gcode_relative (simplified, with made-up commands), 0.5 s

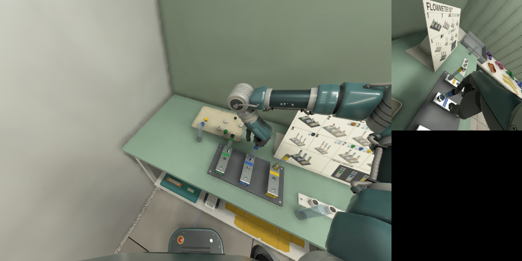R 451 -241 1029, 0 -1 -100, -41 -91 1, 13, tips 15 26 125, 15 64 124, 6 43 74, -10 40 66, -22 39 60. Base. Camera 128 -1 1478, 64 1 -77, 2 -100 0

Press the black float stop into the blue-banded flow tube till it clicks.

G91 G1 X0.0 Y-0.3 Z-0.9 A0.0 B0.0 C0.0 S17.5
M100 (index) -1.4 5.5 1.7
